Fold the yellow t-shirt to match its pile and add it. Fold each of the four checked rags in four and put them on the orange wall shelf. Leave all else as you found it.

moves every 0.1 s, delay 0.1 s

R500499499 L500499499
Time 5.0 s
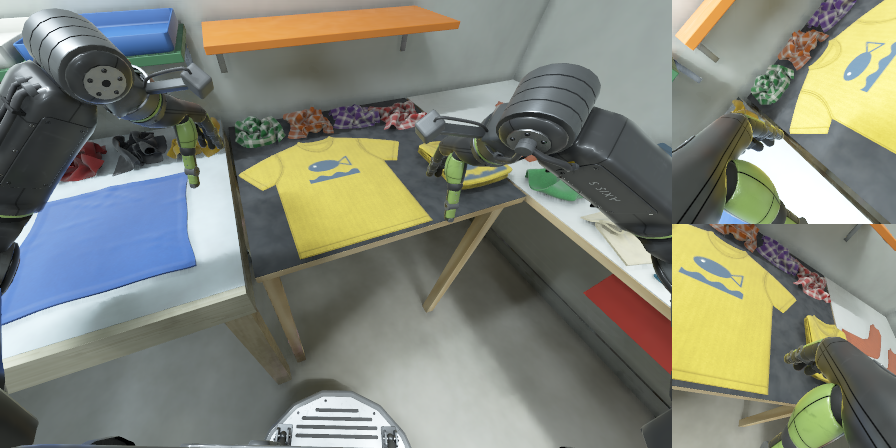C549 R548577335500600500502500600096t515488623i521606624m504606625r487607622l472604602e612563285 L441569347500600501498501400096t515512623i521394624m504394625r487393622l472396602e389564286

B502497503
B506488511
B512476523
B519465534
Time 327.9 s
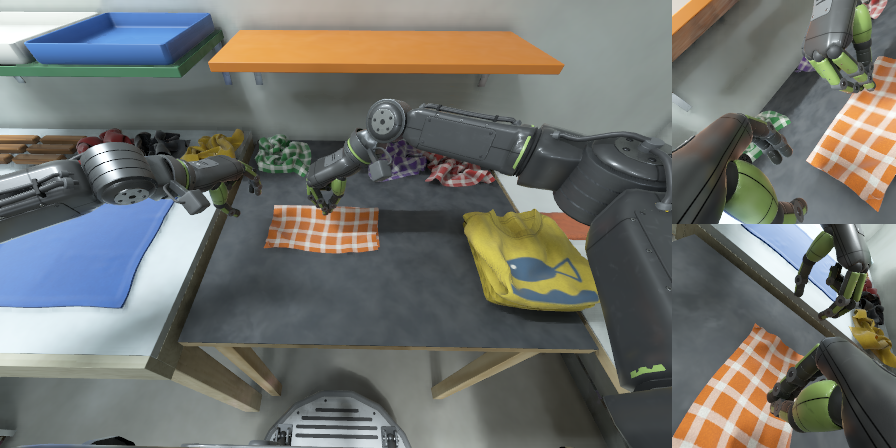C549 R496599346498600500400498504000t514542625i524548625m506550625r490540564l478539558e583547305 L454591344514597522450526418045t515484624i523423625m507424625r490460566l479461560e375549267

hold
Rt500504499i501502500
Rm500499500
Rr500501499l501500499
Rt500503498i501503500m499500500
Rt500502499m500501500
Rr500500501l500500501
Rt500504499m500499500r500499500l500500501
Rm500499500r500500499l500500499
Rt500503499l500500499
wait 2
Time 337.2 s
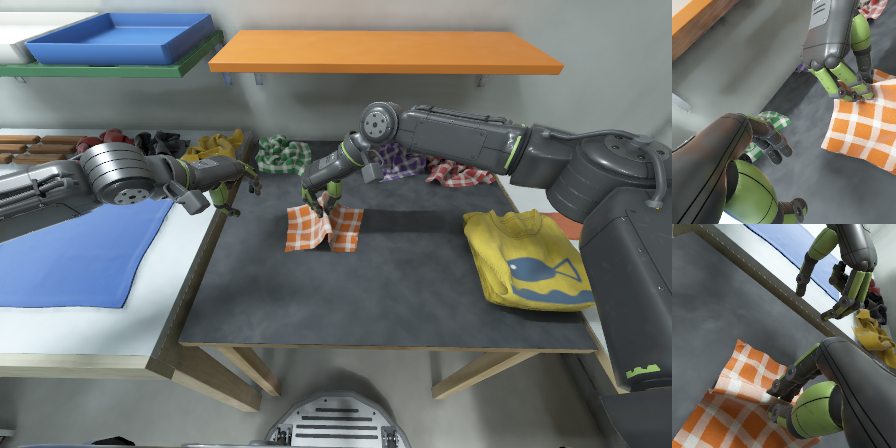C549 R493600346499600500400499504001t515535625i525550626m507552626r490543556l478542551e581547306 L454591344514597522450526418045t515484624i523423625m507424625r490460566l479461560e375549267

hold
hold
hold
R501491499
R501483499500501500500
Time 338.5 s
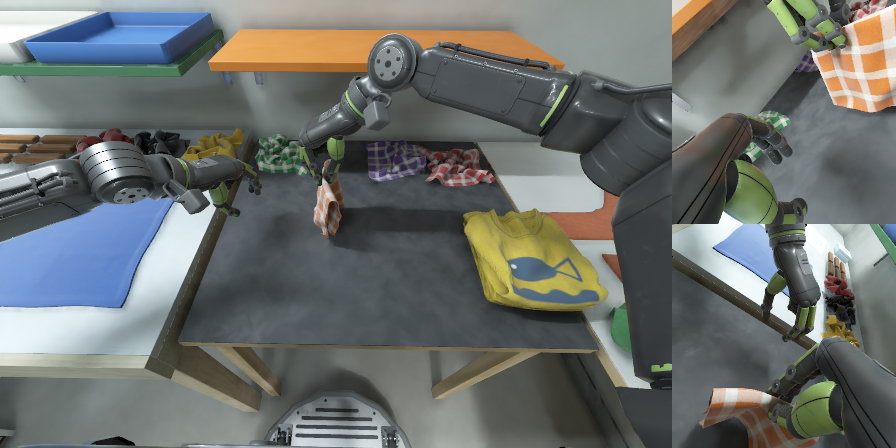C549 R494576346499600501402499518001t515535625i525550626m507552626r490543556l478542551e583533303 L454591344514597522450526418045t515484624i523423625m507424625r490460566l479461560e375549267

R504479498501514502500
R505480499501514502500e508480491
R505481499501513502500
R506482499501513503500
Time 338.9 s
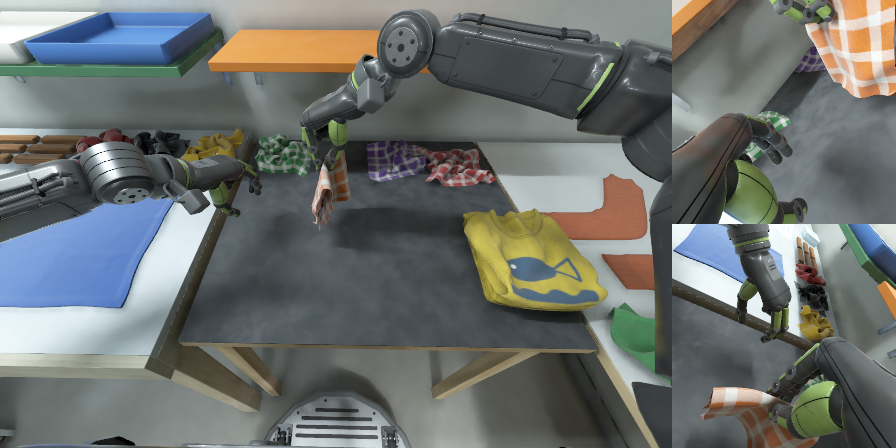C549 R496567346495600503409495540001t515535625i525550626m507552626r490543556l478542551e587525299 L454591344514597522450526418045t515484624i523423625m507424625r490460566l479461560e375549267

R506485498501514502500
R506486498501514502500
R507487498501514502500
R507489498501513502500
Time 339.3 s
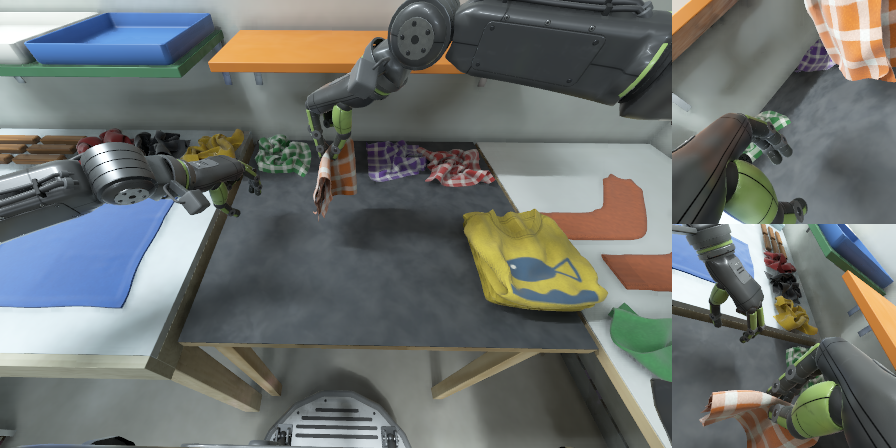C549 R498562346493600506418491556001t514535625i525550626m507552626r490543556l478542551e590519295 L454591344514597522450526418045t515484624i523423625m507424625r490460566l479461560e375549267

R506493498500510502500
R505496499500508501500e502491494
Re500493496
hold
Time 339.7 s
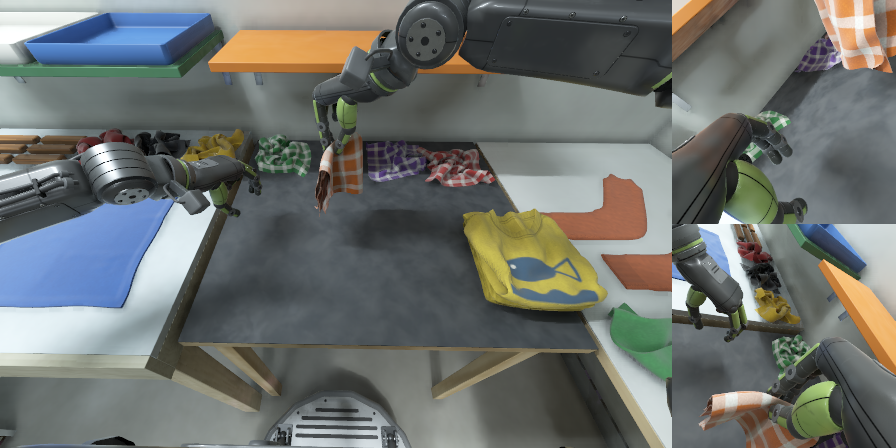C549 R500560346492599507425490566001t514535625i525550626m507552626r490543556l478542551e591515292 L454591344514597522450526418045t515484624i523423625m507424625r490460566l479461560e375549267

hold
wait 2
R501498499500500501500
hold
hold
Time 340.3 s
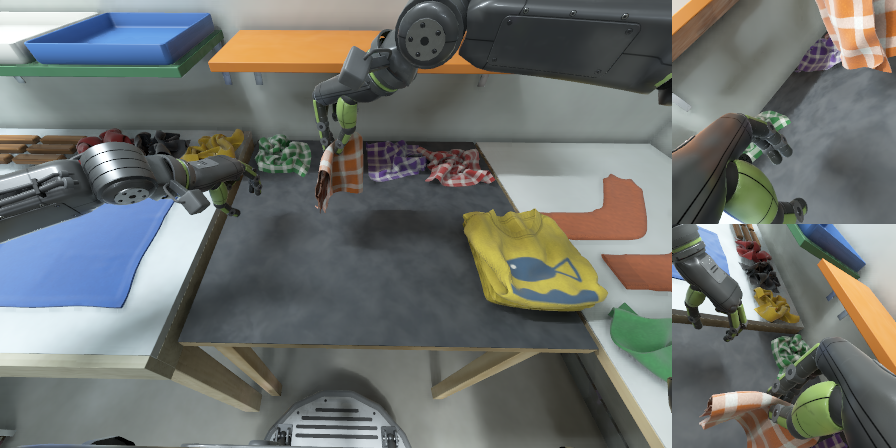C549 R500560346492599507425489565001t514535625i525550626m507552626r490543556l478542551e591515292 L454591344514597522450526418045t515484624i523423625m507424625r490460566l479461560e375549267

hold
hold
hold
R502492498502503501500
R504483498504506502500
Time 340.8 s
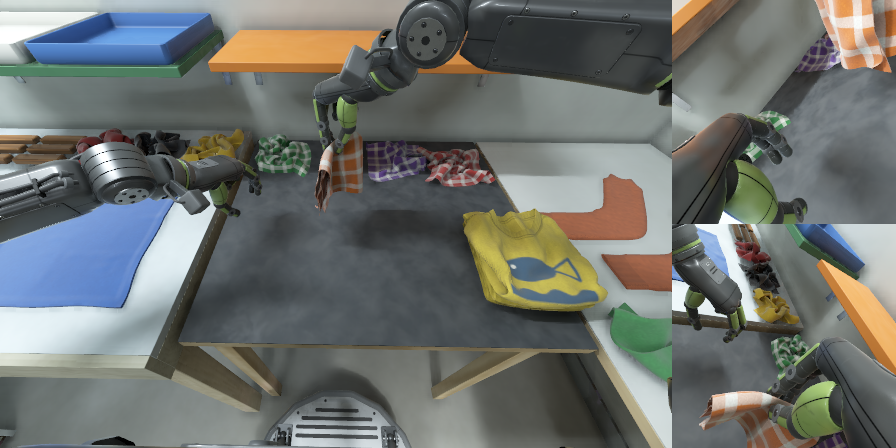C549 R500559345491599508426488566001t514535625i525550626m507552626r490543556l478542551e591514292 L454591344514597522450526418045t515484624i523423625m507424625r490460566l479461560e375549267

R506473499506509504500
R507467501507511505500
R508465502507512506500e504481484
R508465504508513506500
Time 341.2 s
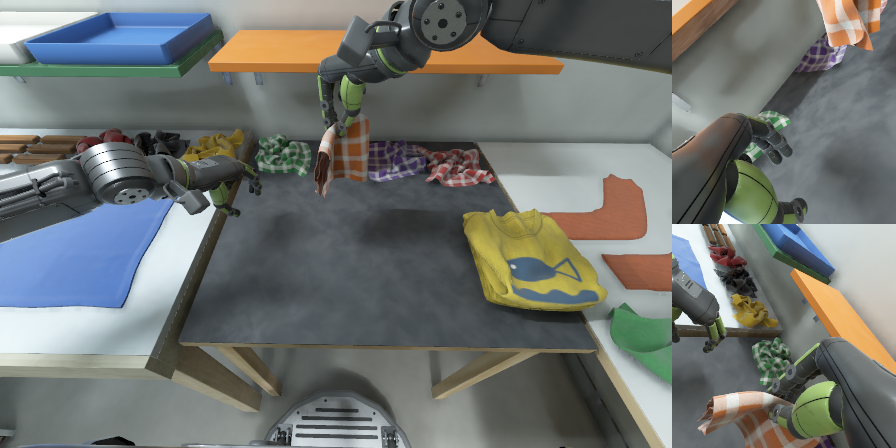C549 R502548347487598518436478574000t514536625i525550626m507552626r490543556l478542551e594508286 L454591344514597522450526418045t515484624i523423625m507424625r490460566l479461560e375549267

R507466505508513506500
R507469506507513505500
R507470507508512505500
R507470508508512505500
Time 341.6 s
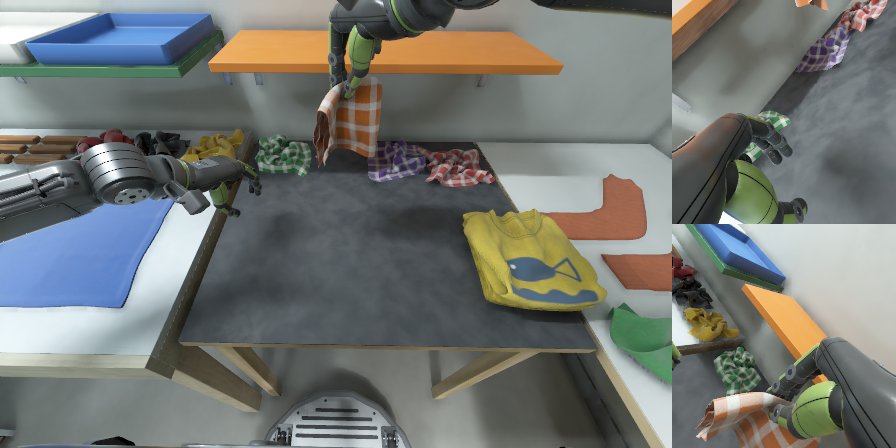C549 R505533350483593533456463582000t514536625i525550626m507552626r490543556l478542551e594502281 L454592344514597522450526418045t515484624i523423625m507424625r490460566l479461560e375549267

R507471509509512505500e494487491
R506471512510512504500
R507470515511512503500
R508470519511511502500
